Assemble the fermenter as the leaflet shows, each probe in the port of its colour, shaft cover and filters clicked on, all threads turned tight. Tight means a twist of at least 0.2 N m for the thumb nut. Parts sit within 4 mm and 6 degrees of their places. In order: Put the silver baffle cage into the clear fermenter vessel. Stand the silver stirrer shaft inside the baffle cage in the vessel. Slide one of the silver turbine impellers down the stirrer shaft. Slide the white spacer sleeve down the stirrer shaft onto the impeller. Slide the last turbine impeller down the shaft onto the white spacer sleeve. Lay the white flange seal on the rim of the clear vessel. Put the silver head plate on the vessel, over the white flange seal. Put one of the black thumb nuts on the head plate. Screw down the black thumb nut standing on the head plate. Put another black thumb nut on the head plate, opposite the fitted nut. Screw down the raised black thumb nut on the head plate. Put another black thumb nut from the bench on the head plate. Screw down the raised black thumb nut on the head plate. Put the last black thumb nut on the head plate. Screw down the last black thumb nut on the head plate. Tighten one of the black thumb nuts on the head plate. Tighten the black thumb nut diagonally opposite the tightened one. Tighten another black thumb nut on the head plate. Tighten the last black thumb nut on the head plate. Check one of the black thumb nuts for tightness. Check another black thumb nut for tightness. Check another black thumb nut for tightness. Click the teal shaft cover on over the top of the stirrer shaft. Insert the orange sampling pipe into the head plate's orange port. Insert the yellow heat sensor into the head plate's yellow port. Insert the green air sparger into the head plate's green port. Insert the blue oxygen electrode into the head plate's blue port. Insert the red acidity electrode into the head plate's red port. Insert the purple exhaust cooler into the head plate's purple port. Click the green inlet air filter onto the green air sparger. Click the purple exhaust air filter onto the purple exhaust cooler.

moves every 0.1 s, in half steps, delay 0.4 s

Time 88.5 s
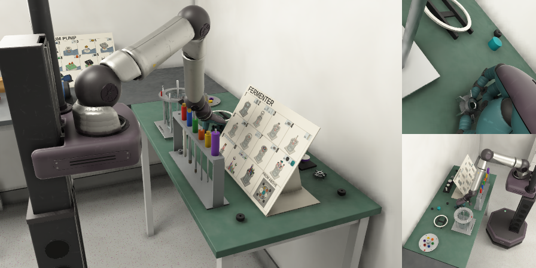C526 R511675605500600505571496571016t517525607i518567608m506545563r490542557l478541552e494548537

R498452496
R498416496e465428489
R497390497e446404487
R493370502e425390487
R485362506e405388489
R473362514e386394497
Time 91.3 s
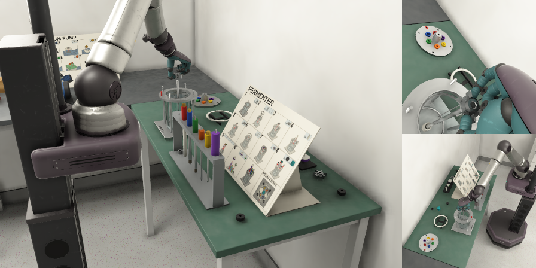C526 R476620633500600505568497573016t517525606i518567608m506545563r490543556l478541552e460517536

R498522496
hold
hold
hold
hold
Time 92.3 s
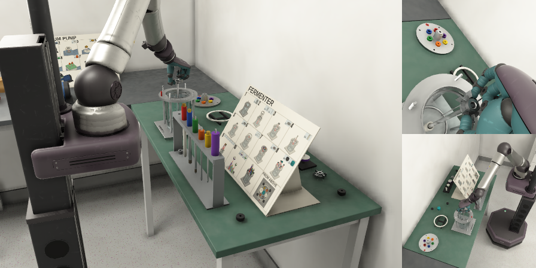C526 R475626633502600506568495573016t517525606i518567608m506545563r490543556l478541552e458519539

R500534497500500500500
R500524497
hold
hold
hold
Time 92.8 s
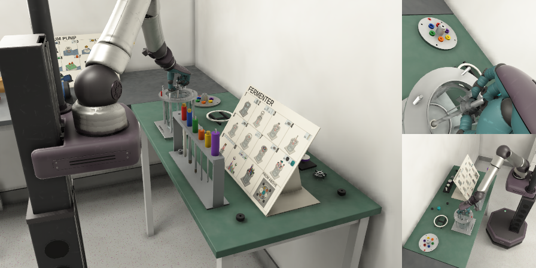C526 R475634633502600505568495573016t517525606i518567608m506545563r490543556l478541552e457522543

hold
Rt499501500i500497499
Rt500499500i500499500
Rt500498500i500502500
Rt500495501i500504500
Rt498494500i499508499m500499503r500499502l500500502
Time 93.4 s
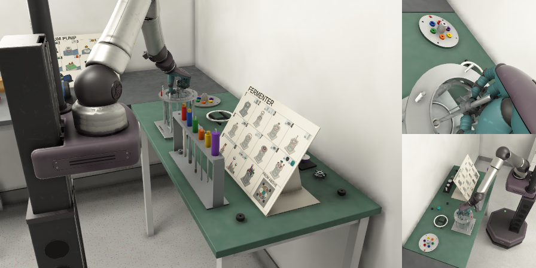C526 R476636633502600505568495573016t517525606i518567608m506545563r490543556l478541552e457524544

Rt499496500i499506499m500499506r500498504
Rt500499499m500499507r500499503l501498505
Rm500500506r500499506
Ri500499500m500500505r500499505l500500503
Rr500499505l500500502
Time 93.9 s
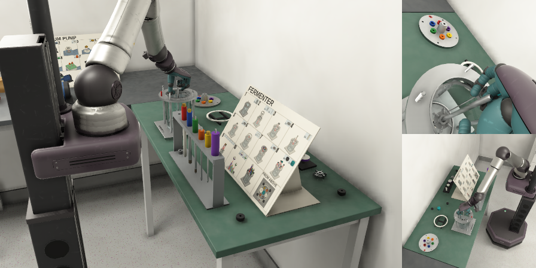C526 R476636633502600505568495573024t516519607i517573608m506544565r490542558l478541553e457524544

R500488497r500500502l500500502
R498472496r500500501
R500450497
R498430496
R497418497
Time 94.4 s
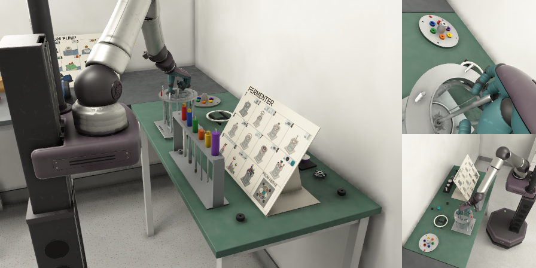C526 R476636633502600505568495573025t516519606i516574607m506543574r490540565l478540558e457524544

R498414496
R497422497
R500438497
R498458499
R500476497
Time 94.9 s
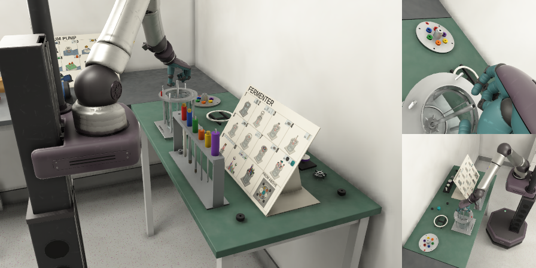C526 R476626633502600505568495573025t516519606i516574607m506543574r490540566l478539559e457519540

hold
hold
hold
hold
hold
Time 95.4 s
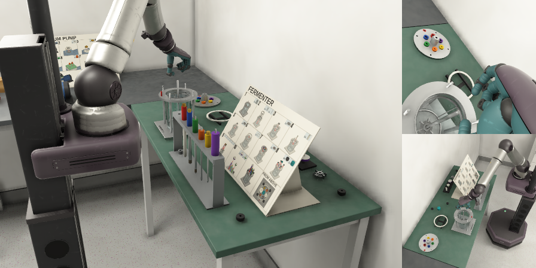C526 R476616633502600505568495573025t516519606i516574607m506543574r490540566l478539559e458515535

Rt500499504i499504506
Rt502491513i498513515
Rt501480517i499524516
Rt498473512i500525509
Rt498478504
Ri501506499
Rt499495499
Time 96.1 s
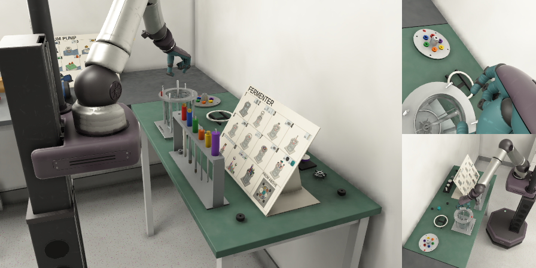C526 R476616633502600505568495573035t517514615i514584619m506543574r490540566l478539559e458515535

Ri500501500
hold
R497496497
R497484497
R497474497
R500468497
R500472497
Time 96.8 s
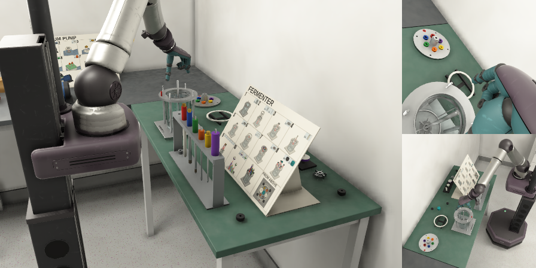C526 R476616633502600505568495573072t515487623i515606624m506543574r490540566l478539559e458515535

R500480497
hold
hold
hold
hold
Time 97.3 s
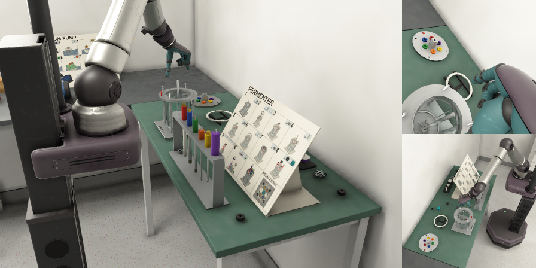C526 R476612633502600505568495573072t515487623i515606624m506543574r490540566l478539559e458513533

B501501500
B506507500
B514519499
B523531499
B531540499
R500502503 B535545499
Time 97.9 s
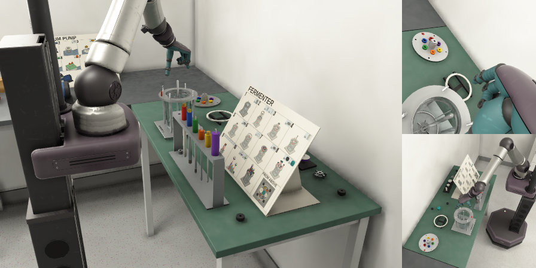C526 R476611633502600505568495573072t515487623i515606624m506543574r490540566l478539559e459513533

B535546498
B532542498
B526534499
B518523499
B508511499
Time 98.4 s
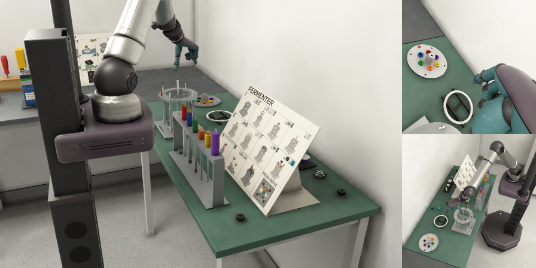C526 R485611655502600505568495573072t515487623i515606624m506543574r490540566l478539559e466513552

hold
hold
hold
hold
hold
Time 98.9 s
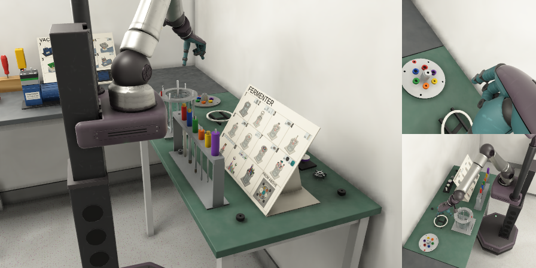C526 R491611671502600505569495572072t515487623i515606624m506543574r490540566l478539559e473512570

hold
hold
R517498480500496500500t501507501i500497501
R537498461500492503500t501517502i500489502
R566498432502486504500t500516501
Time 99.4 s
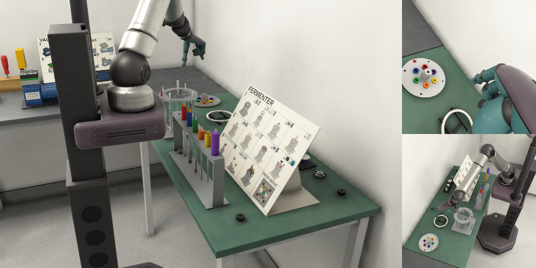C526 R491611670502600505569495572072t515487623i515606624m506543574r490540566l478539559e473513570

R587498413501480506500t500513500i500486500
R601498399502478507500t500511500i500489500
R607500392502476507500t500514500i500490500
R610500388502476507500t500515500i500488500
R611500387502474507500i500489500
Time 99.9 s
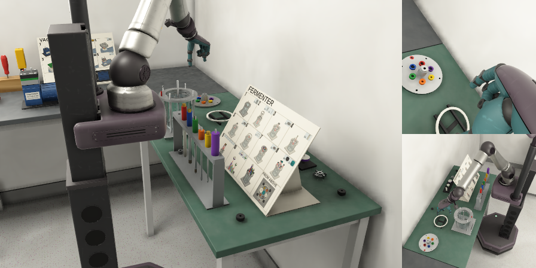C526 R497611664500600505565496576051t515503625i515595626m506543574r490540566l478539559e475511566

R611498390502474507500t500507500i500489500e627536364
R613498388502474507500t500501500i500495500e633556351
R613496388502474507500t500502500i500495500e627574343
R614494387502476507500t500502499i500496499e615588341
R614494387502476507500t500507498i500491498m500500497r500500498l500500498
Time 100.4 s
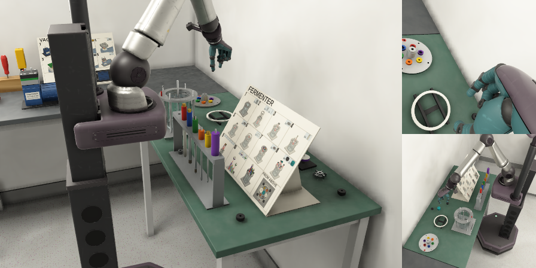C526 R518611644495600505552498585023t515522624i515576626m506543574r490540566l478539559e491508548

R614496387502474507500t500502500i500497500m500500501r500500501l501500500
R614496387502474507500t500504499i500495499m500500499r500500499l501500499
R614498387502474507500t500499501i500501501m500500502r500500501l500500501
R614498387502474507500t500497501i500503501l500500501
R613500388502474507500
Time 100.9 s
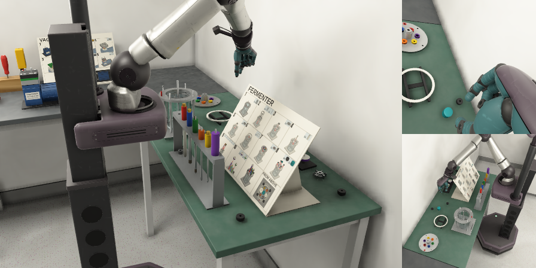C526 R540611623489599504538500593013t515527623i515567624m506543572r490540565l478539558e514521519

R611500390502474507500e529598446
R610502391502474507500
R606506393502476507500
R597512401502478507500
R571522426501484506500
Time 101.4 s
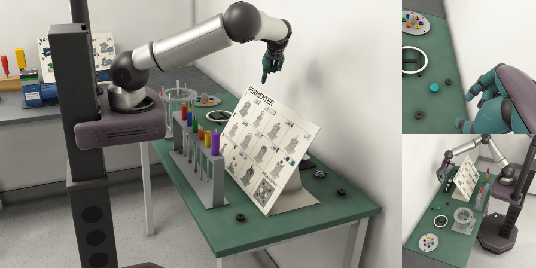C526 R562611602484599503521500598017t515525625i516569626m506543574r490540566l479539559e525541498

R542532455
R518528478499494502500
hold
hold
hold
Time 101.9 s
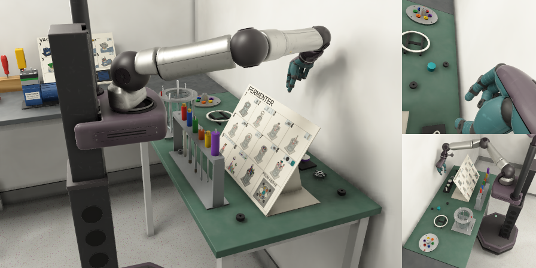C526 R581613584479598502507499600017t515524625i516569626m506543574r490540566l479539559e529556494

hold
hold
Re498482509
Re493458518
Re490438528
Re488430537
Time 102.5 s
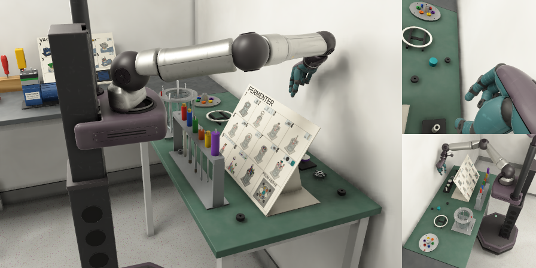C526 R583617582479598501505500600017t515524625i516569626m506543574r490540566l479539559e530559495

Re486430543
Re485434547
Re484440551
Re483444556
Re483448558
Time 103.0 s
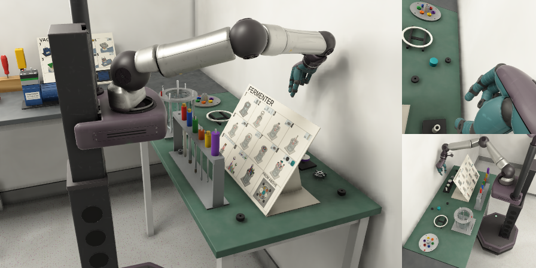C526 R582617582479598501505500600017t515524625i516569626m506543574r490540566l479539559e529552498

R500498500e482452563
Re484458564
Re484464567
Re483468568
Re483474568
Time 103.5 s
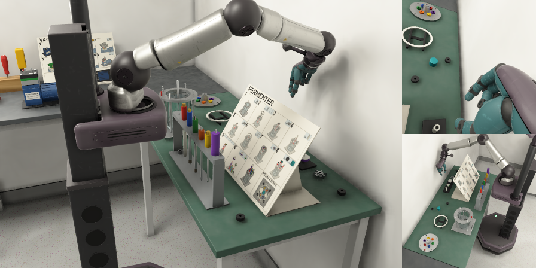C526 R582617582479598501505500600017t515524625i516569626m506543574r490540566l479539559e525539507

hold
hold
hold
hold
hold
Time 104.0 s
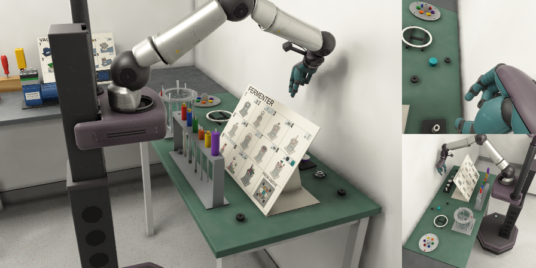C526 R583617583479598501505500600017t515524625i516569626m506543574r490540566l479539559e522532520

R500522497
R501546498
R503570497
R503582500e525544508
R498590499e525546508
R493592499e523546506
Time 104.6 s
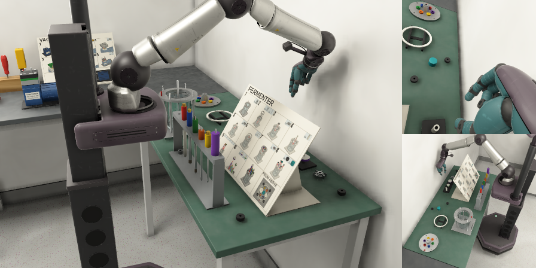C526 R583617583479598501505500600017t515524625i516569626m506543574r490540566l479539559e521531523

R490592500e522546505
R488594498
R488594498
R488592498
R490580500501502498500
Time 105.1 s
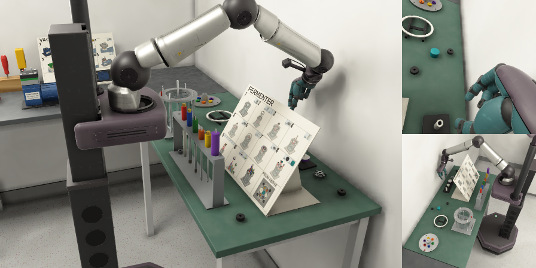C526 R583632583479598501505500600017t515524625i516569626m506543574r490540566l479539559e526539524

R490564500
R493542499
hold
hold
hold
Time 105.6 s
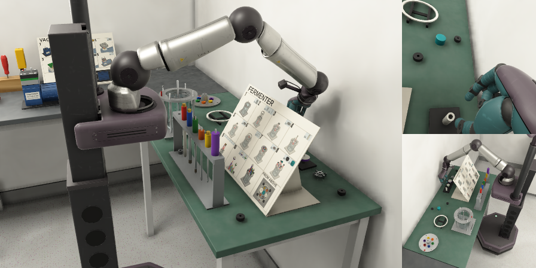C526 R581651583479598501505500600017t515524625i516569626m506543574r490540566l479539559e530548524

hold
R496514499
R496528499500498500500
R494542498
R494546498t500506500i500493500
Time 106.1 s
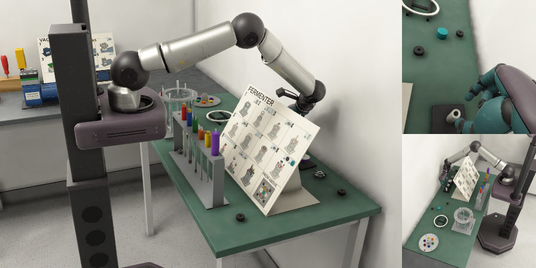C526 R581656583479598502506500600017t515524625i516569626m506543574r490540566l479539559e531551524

R493544499
R494536501t500506500i500493500
R496524499t500505500i500493500
Rt500505500i501493500
Rt500505500i501493500
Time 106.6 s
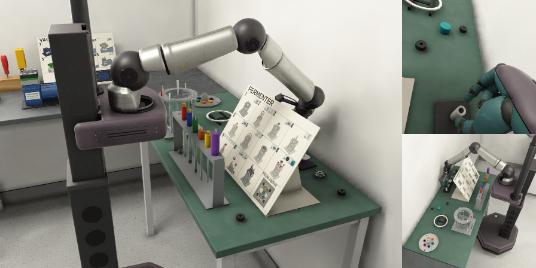C526 R580662583479598501505500600013t515527625i516566626m506543574r490540566l479539559e532555524

Rt500502499i501495498
Rt500507498i501491497m500500498r500500499l500500499
Rt500510497i501489496m500500497r500500497l500500497
Rt501510497i501491497m500500497l501500497
Rm500500497r500500497
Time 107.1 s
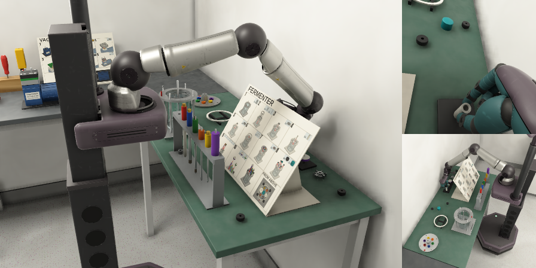C526 R580666583479598501505500600004t515533625i516559627m506543574r490540566l479539559e533558524

Rm500500497r500500497l501501498
R498496499m500500497l500500498
R498494499m500500497r500500497l500500498
R498488499m500500497r500500497l500500498
R498482499
R498478499m500500497r500501498l500501498
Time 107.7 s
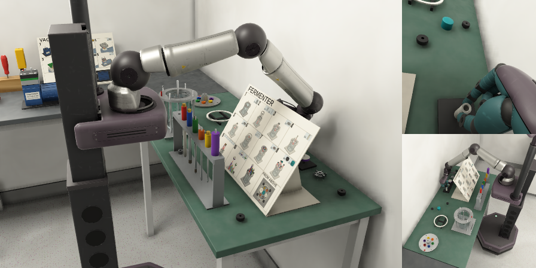C526 R580666583479598501505500600003t515533624i516558626m506544570r490540562l479540556e533559524

R498476499
R498480499
Rm500501498r499501499l500501499
hold
hold
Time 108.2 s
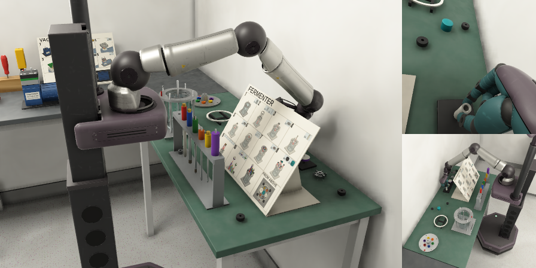C526 R580664583479598501505500600003t515533624i516558626m507544566r491540558l479540553e533557524

Rr500501499
hold
R498494499
R498476499
R500450500
R501414498
R504386498
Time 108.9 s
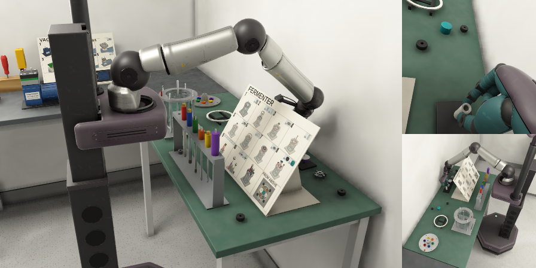C526 R580662583479598501505500600004t515533624i516558626m507545563r490542556l478542551e532555524

R505364497
R504356498e462418505
R504350498
R502350501
R488352508
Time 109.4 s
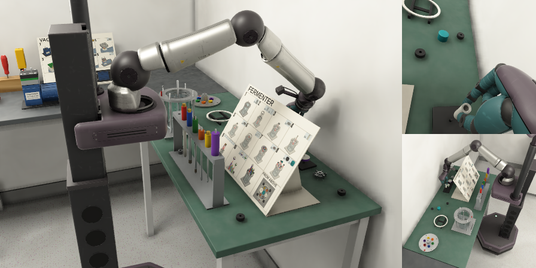C526 R580652583479598501505500600004t515533624i516558626m507545563r490542556l478542551e530548523

R469358516
R439378530
R412402541
R387434552
R375460558
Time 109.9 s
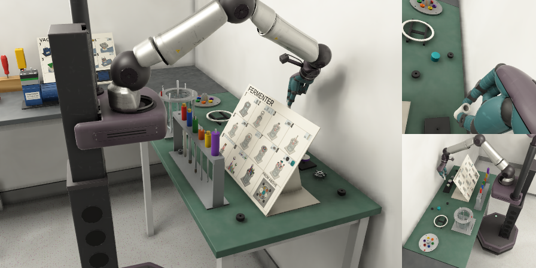C526 R581624583480598501505500600004t515533624i516558626m507545563r490542556l478542551e522532523

R368480560
R364492562
R364496562
R362498560
R362498560
